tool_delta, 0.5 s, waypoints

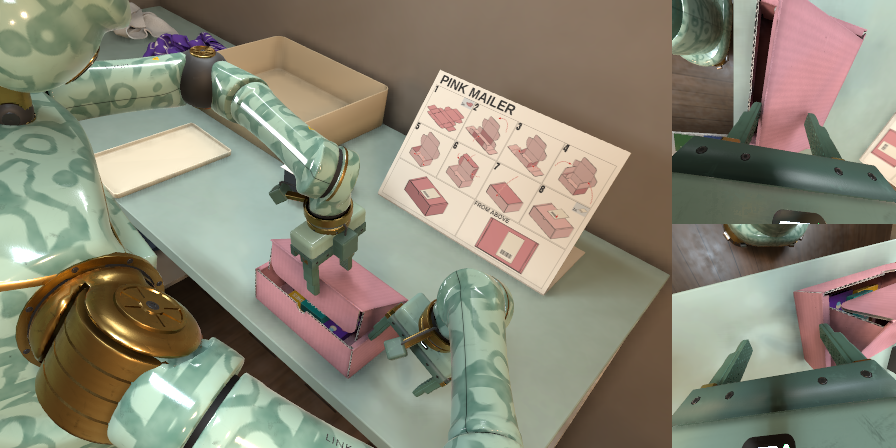R 163 673 528, -27 92 28, -67 -39 64, 94. L 52 611 639, 11 99 11, 70 -15 70, 61. Base. Camera 733, 6 62 78, 99 -10 0

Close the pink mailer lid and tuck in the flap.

R501495510505501499499 L500502522498501500511 B500500500
